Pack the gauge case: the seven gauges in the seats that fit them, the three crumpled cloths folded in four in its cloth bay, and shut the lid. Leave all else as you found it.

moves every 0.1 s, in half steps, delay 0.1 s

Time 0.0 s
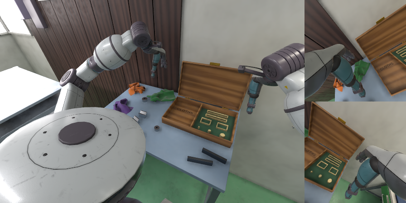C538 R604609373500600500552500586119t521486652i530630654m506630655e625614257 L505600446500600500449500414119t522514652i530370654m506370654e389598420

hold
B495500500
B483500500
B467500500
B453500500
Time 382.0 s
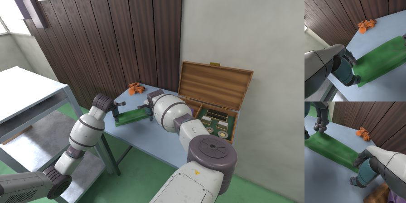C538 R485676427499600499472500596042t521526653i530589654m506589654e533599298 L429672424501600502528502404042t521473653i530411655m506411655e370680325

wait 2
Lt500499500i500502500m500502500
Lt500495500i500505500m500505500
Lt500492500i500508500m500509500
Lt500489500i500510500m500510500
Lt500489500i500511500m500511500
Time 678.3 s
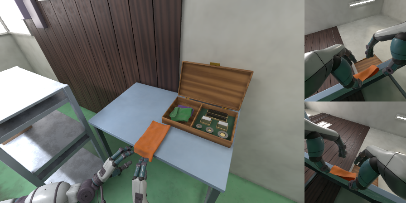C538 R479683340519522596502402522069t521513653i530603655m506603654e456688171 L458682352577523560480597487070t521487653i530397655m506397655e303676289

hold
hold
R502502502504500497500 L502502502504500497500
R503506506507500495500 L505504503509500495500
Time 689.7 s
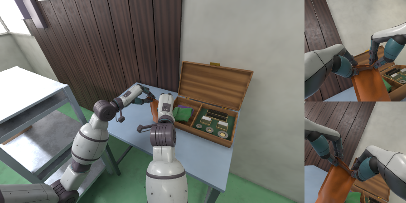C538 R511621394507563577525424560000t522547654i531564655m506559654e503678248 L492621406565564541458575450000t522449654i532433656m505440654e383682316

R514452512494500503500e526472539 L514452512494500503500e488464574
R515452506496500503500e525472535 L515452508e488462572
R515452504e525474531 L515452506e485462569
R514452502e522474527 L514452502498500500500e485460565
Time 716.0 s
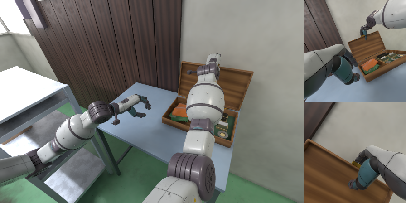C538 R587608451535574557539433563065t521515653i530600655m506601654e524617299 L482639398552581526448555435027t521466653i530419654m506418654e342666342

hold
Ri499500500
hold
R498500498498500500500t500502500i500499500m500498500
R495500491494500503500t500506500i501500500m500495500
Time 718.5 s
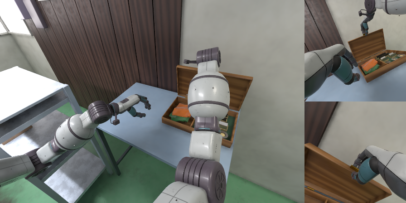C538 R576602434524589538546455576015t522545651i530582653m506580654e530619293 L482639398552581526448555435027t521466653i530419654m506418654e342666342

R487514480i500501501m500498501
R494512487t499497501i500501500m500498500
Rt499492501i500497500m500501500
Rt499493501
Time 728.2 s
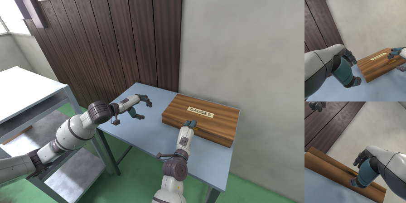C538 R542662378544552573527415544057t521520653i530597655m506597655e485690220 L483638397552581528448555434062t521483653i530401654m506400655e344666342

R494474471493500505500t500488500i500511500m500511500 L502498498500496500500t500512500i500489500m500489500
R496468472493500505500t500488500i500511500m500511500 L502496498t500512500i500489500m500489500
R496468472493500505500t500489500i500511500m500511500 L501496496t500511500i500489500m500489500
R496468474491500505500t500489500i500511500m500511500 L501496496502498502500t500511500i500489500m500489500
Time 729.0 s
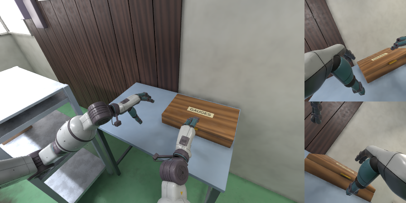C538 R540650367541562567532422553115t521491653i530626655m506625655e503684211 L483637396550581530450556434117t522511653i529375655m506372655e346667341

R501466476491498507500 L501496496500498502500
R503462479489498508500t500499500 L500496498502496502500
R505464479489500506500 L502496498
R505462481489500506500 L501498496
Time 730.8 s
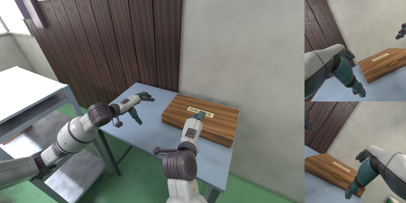C538 R541636357535575557539433564119t521486652i530629654m506630655e519675212 L483635394549581532452556432119t522514652i530371654m506370655e348668340

hold
hold
hold
hold
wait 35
done
